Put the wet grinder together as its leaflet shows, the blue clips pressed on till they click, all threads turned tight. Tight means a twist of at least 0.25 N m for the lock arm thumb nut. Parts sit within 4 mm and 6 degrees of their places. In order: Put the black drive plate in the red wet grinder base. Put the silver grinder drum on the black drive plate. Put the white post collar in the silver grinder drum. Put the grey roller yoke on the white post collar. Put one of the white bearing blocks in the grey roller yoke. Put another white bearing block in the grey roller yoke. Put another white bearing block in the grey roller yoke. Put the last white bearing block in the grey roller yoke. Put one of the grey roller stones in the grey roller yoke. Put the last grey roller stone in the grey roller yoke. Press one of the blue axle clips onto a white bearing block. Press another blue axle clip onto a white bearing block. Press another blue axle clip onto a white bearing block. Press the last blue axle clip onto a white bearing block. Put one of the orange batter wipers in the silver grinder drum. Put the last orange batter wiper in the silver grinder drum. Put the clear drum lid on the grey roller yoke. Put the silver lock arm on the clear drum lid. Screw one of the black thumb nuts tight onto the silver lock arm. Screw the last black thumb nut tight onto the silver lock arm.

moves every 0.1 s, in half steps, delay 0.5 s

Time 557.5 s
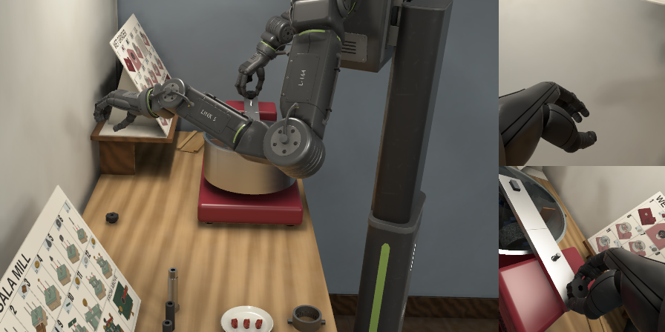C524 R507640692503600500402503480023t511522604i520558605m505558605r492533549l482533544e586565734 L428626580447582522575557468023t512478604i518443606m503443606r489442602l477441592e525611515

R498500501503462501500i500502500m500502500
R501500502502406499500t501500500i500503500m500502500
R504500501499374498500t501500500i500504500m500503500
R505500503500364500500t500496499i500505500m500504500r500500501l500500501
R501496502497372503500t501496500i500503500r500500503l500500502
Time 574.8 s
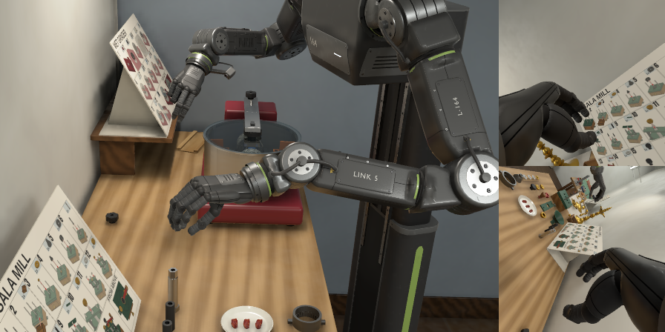C524 R463628595460590484502484401044t513511604i520567605m505568605r492534556l482533550e526598684 L487626461447582478576557532023t512478604i518443606m503443606r489442602l477441592e600610484

hold
hold
hold
hold
R502498499500502500500
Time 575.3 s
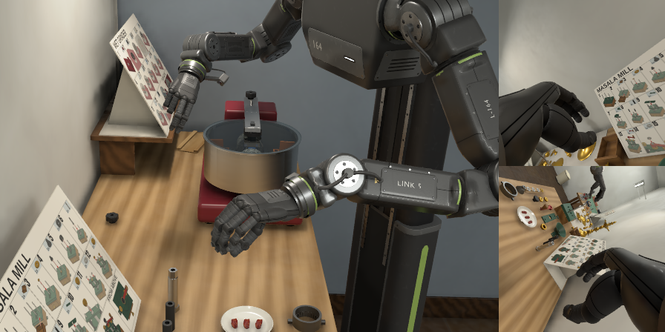C524 R463628585462590481510484402044t513511604i520567605m505568605r492534556l482533550e517598677 L497626453449582474573558537023t512478604i518443606m503443606r489442602l477441592e611610485

R495500506501508497500
R487500512503518497500
R476502518506530494500
R469502522508538491500
R465506523507544489500
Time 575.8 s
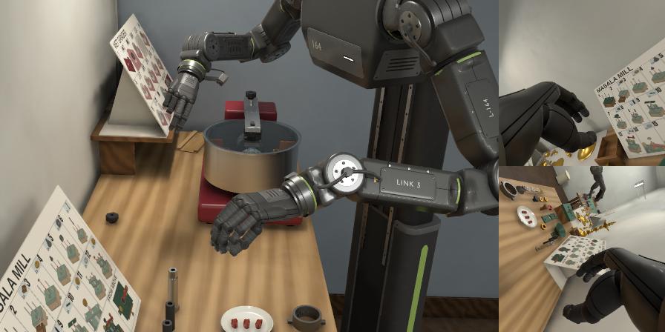C524 R463628585462590481509483402044t513511604i520567605m505568605r492534556l482533550e518598677 L497626453449582474573557537023t512478604i518443606m503443606r489442602l477441592e610611485

R465508523505546488500
R469510520500548487500
R472510517498548486500
R474512517497548484500
R473514515497548484500
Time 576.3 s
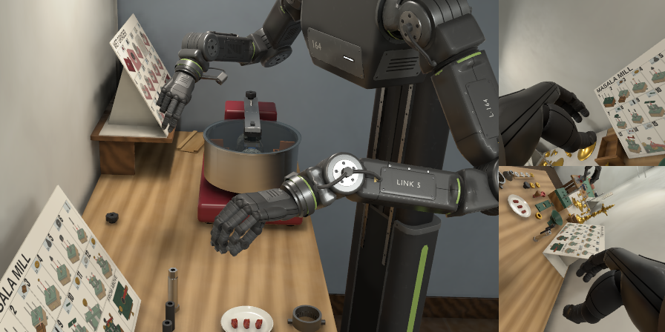C524 R458629590464593494485488402044t513511604i520567605m505568605r492534556l482533550e519602674 L497626453449582474573557537023t512478604i518443606m503443606r489442602l477441592e610611485

R475516514495548485500
R475516514495548485500
R475516514496548487500
R475516514498548486500e488516474
R475518514497548484500e474500491
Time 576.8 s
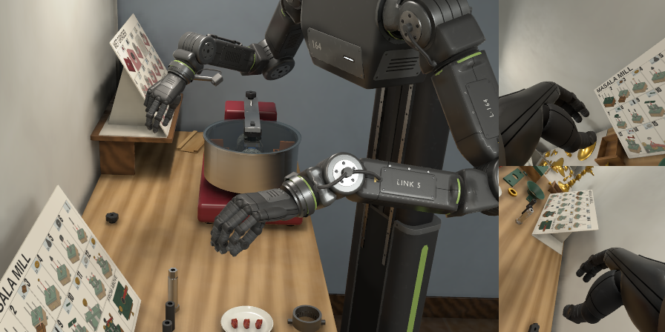C524 R452631593473596502455490411044t513511604i520567605m505568605r492534556l482533550e521609667 L497626453449582474573557537023t512478604i518443606m503443606r489442602l477441592e610611485

R473516515497548484500e462486506
R473518515495548485500e459482509
R473518515496548487500e457480509
R477520514496548487500e457480509
R477518514495548485500e456480507
